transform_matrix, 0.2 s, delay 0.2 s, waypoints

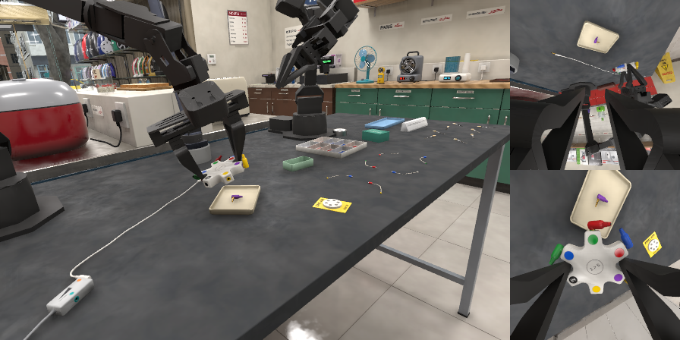R 406 -172 107, 7 28 -96, 31 90 29, 58. L 353 28 227, -22 -73 -65, 90 -41 16, 24. Camera 796 -422 255, -73 60 -32, 65 76 -6
right matrix: -0.947 0.315 0.067 0.406 0.321 0.905 0.280 -0.172 0.027 0.286 -0.958 0.107; gripper: 0.058
left matrix: 0.389 0.895 -0.217 0.353 0.547 -0.414 -0.727 0.028 -0.741 0.164 -0.651 0.227; gripper: 0.024

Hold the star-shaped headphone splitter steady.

right matrix: -0.962 -0.237 0.136 0.337 -0.109 0.790 0.603 -0.075 -0.250 0.565 -0.786 0.140; gripper: 0.048
left matrix: 0.389 0.895 -0.216 0.344 0.548 -0.414 -0.727 -0.003 -0.741 0.164 -0.652 0.202; gripper: 0.018
